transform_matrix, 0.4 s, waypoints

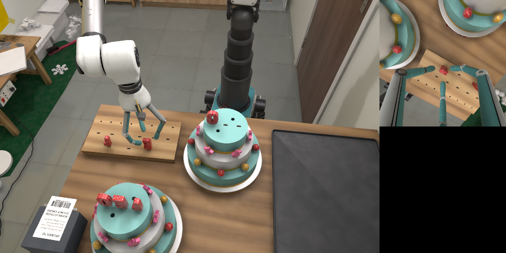R 694 -195 926, 4 4 -100, 13 -99 -4, 47, tips 0 -30 200, 25 14 199, -26 15 199. Base. Camera 1144 103 1638, -58 -19 -79, -27 96 -4
matrix: 0.991 0.125 0.041 0.694 0.124 -0.991 0.044 -0.195 0.046 -0.038 -0.998 0.926; gripper: 0.047; thumb: 0.000 -0.030 0.200; index: 0.025 0.014 0.199; middle: -0.026 0.015 0.199
base: 0.000 0.000 0.000

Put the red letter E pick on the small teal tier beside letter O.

matrix: 0.986 0.144 0.085 0.692 0.141 -0.989 0.041 -0.192 0.090 -0.029 -0.996 0.905; gripper: 0.032; thumb: 0.000 -0.020 0.200; index: 0.019 0.011 0.199; middle: -0.019 0.011 0.199
